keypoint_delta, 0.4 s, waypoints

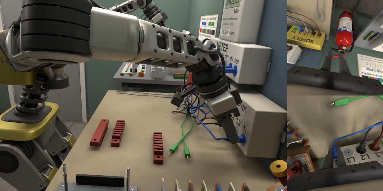R 220 248 459, 47 88 -2, 4 0 100, 12. L 130 68 1097, 64 77 -2, 4 0 100, 20. Base. Camera 334, 1 32 95, 100 -4 0

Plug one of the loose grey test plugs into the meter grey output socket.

R485488500502499486503499516 L508516449500500484500500509 B500500500
